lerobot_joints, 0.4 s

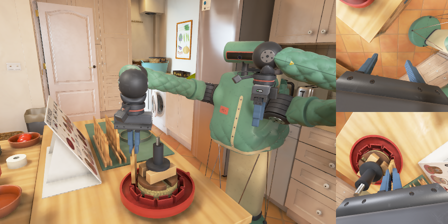R joints 106 10 -94 73 -76 92 12, 860 140 176, 2 1 -100, 78 -63 1, 6. L joints 126 72 -94 132 118 -105 -7, 493 341 262, 0 0 -100, -94 -34 0, 76. Torso joints 545. Base. Camera 1150 674 476, -60 -75 -28, -79 62 2
{"right_j1.pos": 105.5, "right_j2.pos": 9.6, "right_j3.pos": -94.1, "right_j4.pos": 73.4, "right_j5.pos": -76.2, "right_j6.pos": 91.6, "right_j7.pos": 12.4, "right_grip.pos": 5, "left_j1.pos": 126.0, "left_j2.pos": 72.2, "left_j3.pos": -94.0, "left_j4.pos": 131.6, "left_j5.pos": 118.4, "left_j6.pos": -104.9, "left_j7.pos": -7.4, "left_grip.pos": 69, "t1.pos": 544.8, "forward.pos": 0.0, "left.pos": 0.0, "turn_left.pos": 0.0}

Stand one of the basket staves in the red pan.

{"right_j1.pos": 104.7, "right_j2.pos": 11.1, "right_j3.pos": -93.6, "right_j4.pos": 75.4, "right_j5.pos": -77.3, "right_j6.pos": 88.5, "right_j7.pos": 13.1, "right_grip.pos": 0, "left_j1.pos": 125.9, "left_j2.pos": 72.3, "left_j3.pos": -94.1, "left_j4.pos": 131.6, "left_j5.pos": 118.3, "left_j6.pos": -104.9, "left_j7.pos": -7.5, "left_grip.pos": 69, "t1.pos": 544.8, "forward.pos": 0.0, "left.pos": 0.0, "turn_left.pos": 0.0}
